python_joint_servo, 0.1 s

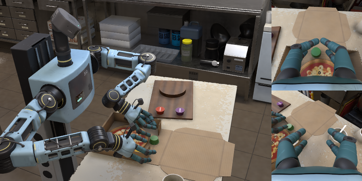R joints 43 89 -44 126 100 -36 76, 492 -223 140, 58 58 -57, 71 -71 0, 56, tips 19 -36 131, 19 36 131, -19 36 131, -19 -36 131. L joints 86 12 -98 121 -149 105 18, 452 -16 87, 81 6 -58, 7 -100 0, 1, tips 19 16 131, 19 -1 127, -19 -35 131, -19 34 131. Torso joints 565. Base. Camera 805 -1103 961, -31 80 -51, 94 33 -5
right.servo_j([0.757, 1.550, -0.771, 2.200, 1.754, -0.622, 1.321])
right.gripper.move(0.056)
right.move_thumb(0.019, -0.036, 0.131)
right.move_index(0.019, 0.036, 0.131)
right.move_middle(-0.019, 0.036, 0.131)
right.move_ring(-0.019, -0.036, 0.131)
left.servo_j([1.497, 0.215, -1.712, 2.107, -2.604, 1.837, 0.320])
left.gripper.move(0.001)
left.move_thumb(0.019, 0.016, 0.131)
left.move_index(0.019, -0.001, 0.127)
left.move_middle(-0.019, -0.035, 0.131)
left.move_ring(-0.019, 0.034, 0.131)
torso.move(0.565)
base.move(0.000, 0.000, 0.000)

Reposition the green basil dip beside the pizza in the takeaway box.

right.servo_j([0.756, 1.550, -0.773, 2.199, 1.754, -0.620, 1.319])
left.servo_j([1.502, 0.213, -1.735, 2.100, -2.602, 1.819, 0.337])
left.gripper.move(0.002)
left.move_thumb(0.019, 0.017, 0.131)
left.move_index(0.019, -0.002, 0.127)
left.move_middle(-0.019, -0.035, 0.132)
